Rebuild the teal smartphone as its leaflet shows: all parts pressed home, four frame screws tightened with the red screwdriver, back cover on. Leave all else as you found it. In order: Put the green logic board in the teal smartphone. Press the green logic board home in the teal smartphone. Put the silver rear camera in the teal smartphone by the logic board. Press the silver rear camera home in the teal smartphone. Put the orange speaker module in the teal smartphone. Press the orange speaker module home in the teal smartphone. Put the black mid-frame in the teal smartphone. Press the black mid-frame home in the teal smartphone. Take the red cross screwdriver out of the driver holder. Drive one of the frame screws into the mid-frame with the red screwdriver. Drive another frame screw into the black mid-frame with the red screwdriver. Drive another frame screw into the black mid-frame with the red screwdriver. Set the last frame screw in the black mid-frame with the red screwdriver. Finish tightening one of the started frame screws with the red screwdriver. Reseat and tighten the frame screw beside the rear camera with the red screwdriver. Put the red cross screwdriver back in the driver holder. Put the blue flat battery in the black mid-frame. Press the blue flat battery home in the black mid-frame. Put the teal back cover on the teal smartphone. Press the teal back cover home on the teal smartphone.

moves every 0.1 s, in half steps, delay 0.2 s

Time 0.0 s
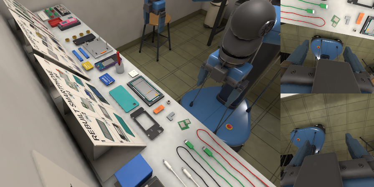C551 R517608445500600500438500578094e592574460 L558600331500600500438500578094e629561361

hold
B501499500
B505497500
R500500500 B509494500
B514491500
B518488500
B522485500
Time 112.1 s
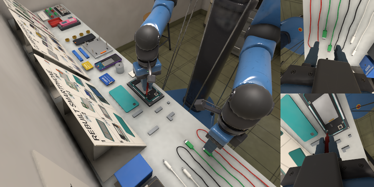C551 R507629363500600500580500560013e529573440 L558629302500600500421500439043e599575370

R500500500500382500500
R500500500500382500500
R500498500500384500500
R500498500500382500500
R500500502500382500500
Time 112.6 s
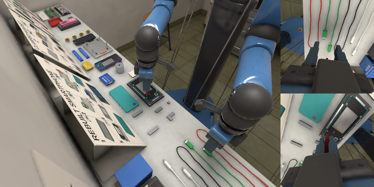C551 R506629363500600500480500598013e529573440 L558629302500600500421500439043e599575370

R502500502500384500500
R502500500500382500500
R500500500500382500500
R500498500500382500500
R500498500500382500500
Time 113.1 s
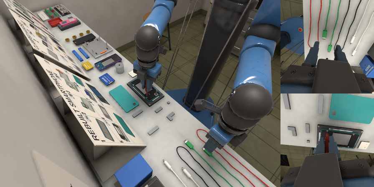C551 R507629363500600500403500525013e529573440 L558629302500600500421500439043e599575370

R500500500500382500500
R500500500500384500500
R500498500500384500500
R500498500500382500500
R500500500500382500500
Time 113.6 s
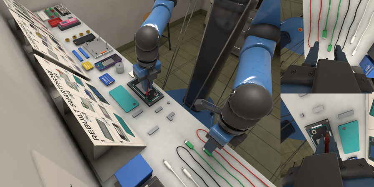C551 R507629363500600500427500432013e529573440 L558629302500600500421500439043e599575370

R500500500500382500500
R500500500500390500500
R500504500500432500500
R500508500500484500500
R500504502500542500500
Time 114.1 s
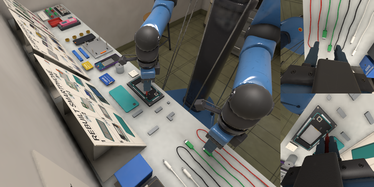C551 R507630363500600501515501401013e529573439 L558629302500600500421500439043e599575370

R500504502498586500500
R500504502500606500500
R500504500500608500500
R502504500500608500500
R502504500500610500500
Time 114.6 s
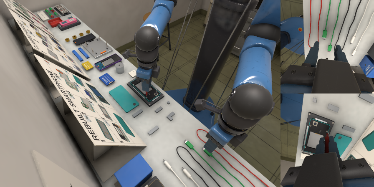C551 R506630363500600500446500416013e529573440 L558629302500600500421500439043e599575370

R500504500500610500500
R500504500500610500500
R500504500500610500500
R500504500498608500500
R500504500498608500500
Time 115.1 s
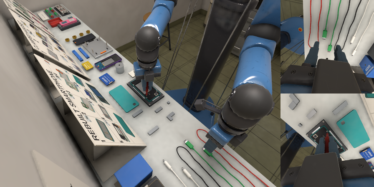C551 R507630363500600500400500503013e529573440 L558629302500600500421500439043e599575370

R500504500498610500500
R500504500500610500500
R500504500500610500500
R500504500498610500500
R500504500498608500500
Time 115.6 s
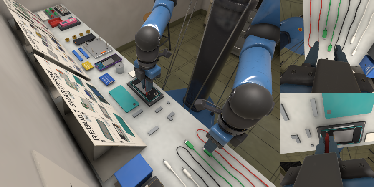C551 R507630363500600500450500587013e529573440 L558629302500600500421500439043e599575370

R500504500498608500500
R500504498500608500500
R500504498500610500500
R500504500498610500500
R500504500498610500500
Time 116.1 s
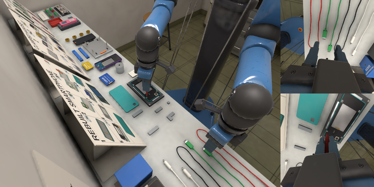C551 R507630363500600501548500588013e529573439 L558629302500600500421500439043e599575370

R500502500500602500500
R500494500500564500500
R500486500
R500488500
hold
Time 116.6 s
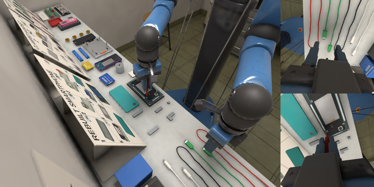C551 R507628363500600500593500537013e529573440 L558629301500600500421500439043e599575370

hold
R495488511500492500500
R489478524500478500500
R481482541500452500500
R476490554500430500500
